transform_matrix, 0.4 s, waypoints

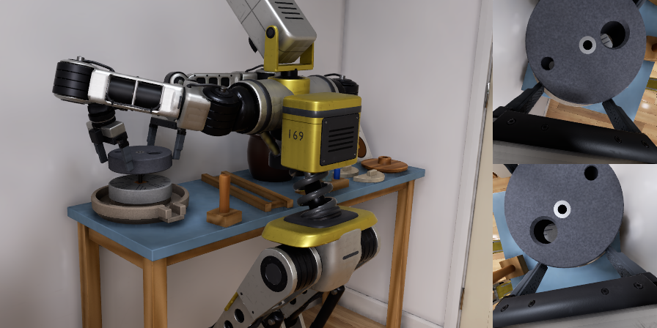R 467 71 164, 0 24 -97, 100 8 2, 110. L 454 237 158, 4 -29 -96, -100 -8 -2, 110. Base. Camera -882 1024 527, 70 -67 -23, -69 -72 2
right matrix: -0.081 0.997 0.003 0.467 0.968 0.078 0.240 0.071 0.239 0.022 -0.971 0.164; gripper: 0.110
left matrix: 0.071 -0.997 0.043 0.454 -0.954 -0.081 -0.288 0.237 0.290 -0.021 -0.957 0.158; gripper: 0.110
base: 0.000 0.000 0.000

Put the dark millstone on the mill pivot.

right matrix: -0.098 0.995 0.006 0.463 0.946 0.091 0.312 0.086 0.309 0.036 -0.950 0.171
left matrix: 0.046 -0.997 0.057 0.454 -0.947 -0.062 -0.316 0.222 0.318 -0.039 -0.947 0.169
